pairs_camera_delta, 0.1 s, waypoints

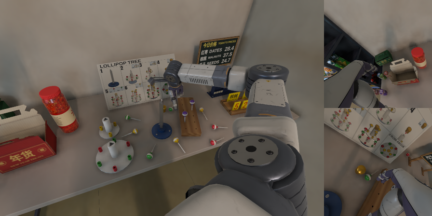R 67 -25 821, 18 87 46, -1 -47 88, 88, tips 15 -4 124, 23 98 125, 6 100 125, -10 41 66, -22 39 60. L -482 -94 234, 0 75 67, 75 44 -50, 96, tips 15 12 123, 21 -106 124, 4 -106 125, -13 -107 122, -28 -104 102. Base. Head -48 42. Camera 632, 0 -75 -66

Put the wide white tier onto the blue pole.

R: position x=-54 y=-30 z=-21 rotation rx=-0.5 ry=-5.4 rz=+1.9 grip=-34 thumb thumb_x=+0 thumb_y=+20 thumb_z=+0 index index_x=+0 index_y=-18 index_z=+0 middle middle_x=+0 middle_y=-17 middle_z=+0 ring ring_x=+0 ring_y=+0 ring_z=+0 little little_x=+1 little_y=+1 little_z=+0 | L: position x=-1 y=+0 z=+1 | base forward=-1 left=+0 turn_left=+0.0 | head pan=+0.2 tilt=+0.0
